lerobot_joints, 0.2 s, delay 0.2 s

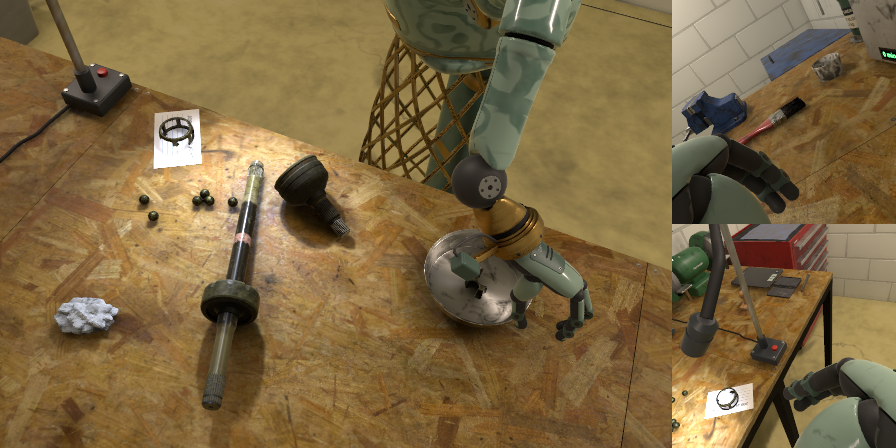R joints 152 46 103 131 120 88 -23, 257 -52 333, 26 72 -64, 73 -58 -36, 81, tips 13 -10 103, 18 89 104, 3 90 105. L joints 156 43 -43 91 103 54 -35, 201 593 106, 6 29 -96, 79 -60 -13, 32, tips 12 -17 105, 18 -61 106, 3 -62 105. Torso joints 724. Camera 543 766 712, -23 -53 -82, -93 36 3
{"right_j1.pos": 152.5, "right_j2.pos": 45.8, "right_j3.pos": 103.0, "right_j4.pos": 130.6, "right_j5.pos": 119.9, "right_j6.pos": 87.7, "right_j7.pos": -23.3, "right_grip.pos": 100, "right_thumb_x.pos": 12.6, "right_thumb_y.pos": -10.3, "right_thumb_z.pos": 103.3, "right_index_x.pos": 17.8, "right_index_y.pos": 89.0, "right_index_z.pos": 104.3, "right_middle_x.pos": 3.4, "right_middle_y.pos": 89.6, "right_middle_z.pos": 105.3, "left_j1.pos": 155.8, "left_j2.pos": 42.7, "left_j3.pos": -43.2, "left_j4.pos": 90.7, "left_j5.pos": 102.7, "left_j6.pos": 53.6, "left_j7.pos": -35.0, "left_grip.pos": 39, "left_thumb_x.pos": 12.5, "left_thumb_y.pos": -17.1, "left_thumb_z.pos": 104.6, "left_index_x.pos": 18.2, "left_index_y.pos": -61.0, "left_index_z.pos": 105.8, "left_middle_x.pos": 3.3, "left_middle_y.pos": -61.9, "left_middle_z.pos": 105.4, "t1.pos": 724.1}

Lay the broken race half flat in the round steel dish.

{"right_j1.pos": 152.6, "right_j2.pos": 45.6, "right_j3.pos": 102.9, "right_j4.pos": 130.5, "right_j5.pos": 119.9, "right_j6.pos": 87.6, "right_j7.pos": -23.2, "right_grip.pos": 100, "right_thumb_x.pos": 12.6, "right_thumb_y.pos": -10.3, "right_thumb_z.pos": 103.3, "right_index_x.pos": 17.8, "right_index_y.pos": 89.0, "right_index_z.pos": 104.3, "right_middle_x.pos": 3.4, "right_middle_y.pos": 89.6, "right_middle_z.pos": 105.3, "left_j1.pos": 155.7, "left_j2.pos": 42.8, "left_j3.pos": -43.3, "left_j4.pos": 90.7, "left_j5.pos": 102.6, "left_j6.pos": 53.5, "left_j7.pos": -34.9, "left_grip.pos": 39, "left_thumb_x.pos": 12.3, "left_thumb_y.pos": -17.2, "left_thumb_z.pos": 104.6, "left_index_x.pos": 18.2, "left_index_y.pos": -61.2, "left_index_z.pos": 105.8, "left_middle_x.pos": 3.3, "left_middle_y.pos": -62.0, "left_middle_z.pos": 105.4, "t1.pos": 724.1}
